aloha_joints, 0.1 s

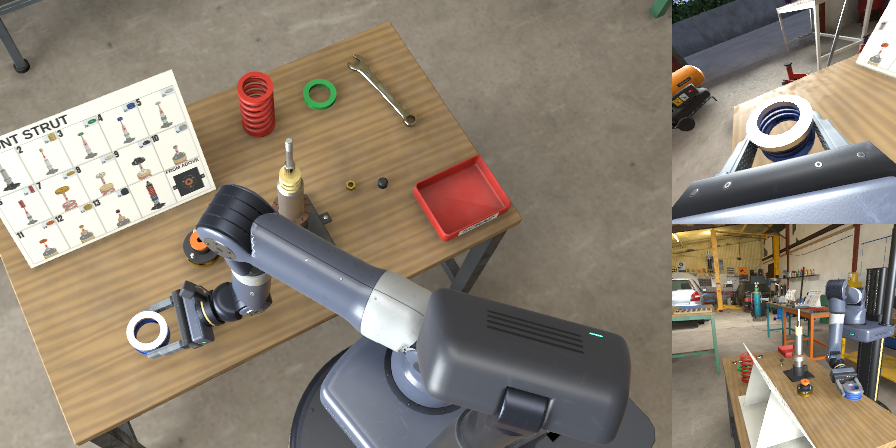R joints -24 87 88 136 64 3, 474 334 64, 37 85 -38, 92 -40 0, 74. Torso joints 541. Base. Camera -39 360 1584, 28 -28 -92, -64 -77 4
[-0.410, 1.514, 1.543, 2.366, 1.124, 0.059, 0.67, 0.541, 0.000, 0.000, 0.000]

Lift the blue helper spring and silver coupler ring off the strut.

[-0.429, 1.605, 1.455, 2.391, 1.126, 0.054, 0.63, 0.541, 0.000, 0.000, 0.000]
